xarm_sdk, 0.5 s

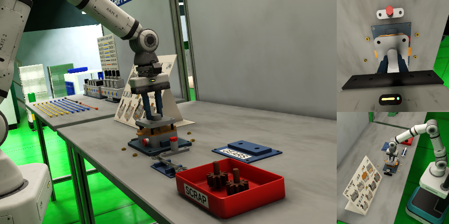R 503 192 99, 0 0 -100, -97 -26 0, 26. Camera 355 -971 301, 16 97 -17, 97 -18 -13
arm.set_servo_cartesian([503.1, 191.6, 99.2, 180.0, 0.2, -75.1])
arm.set_gripper_position(199)

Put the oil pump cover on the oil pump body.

arm.set_servo_cartesian([502.5, 191.6, 80.8, 180.0, 0.2, -75.1])
arm.set_gripper_position(0)
